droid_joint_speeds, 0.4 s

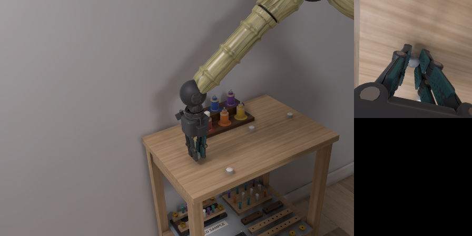R joints 119 -10 42 84 -44 -48 77, 725 219 39, 0 0 -100, -23 -97 0, 18. Torso joints 622. Base. Camera -37 897 776, 68 -54 -50, -66 -75 -8

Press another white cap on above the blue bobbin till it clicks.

[0.11, 0.26, 0.04, 0.02, 0.02, -0.19, -0.21, 0.93, 0.001, 0.000, 0.000, 0.000]
